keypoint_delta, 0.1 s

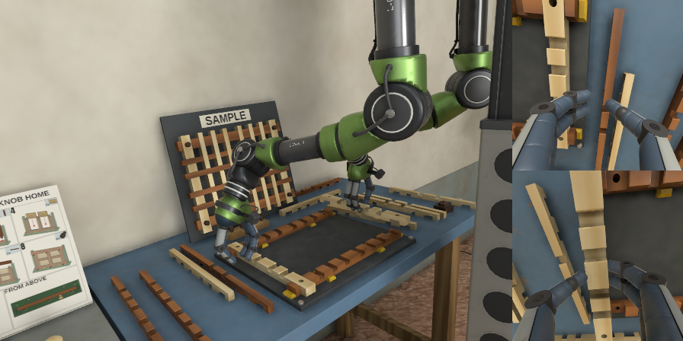R 292 420 1089, 0 100 1, -78 1 -62, 25, tips 0 -22 144, 12 20 146, -12 20 146. L -74 417 807, 3 100 1, -79 3 -61, 20, tips 0 19 144, 12 -18 146, -12 -18 146. Base. Camera 494, -2 25 97, 100 8 0

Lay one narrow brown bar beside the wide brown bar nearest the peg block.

R475512476489501488512500507t500514495i500488496m500488496 L438499455493500496500501501t500501500i500498501m500498501 B500500500
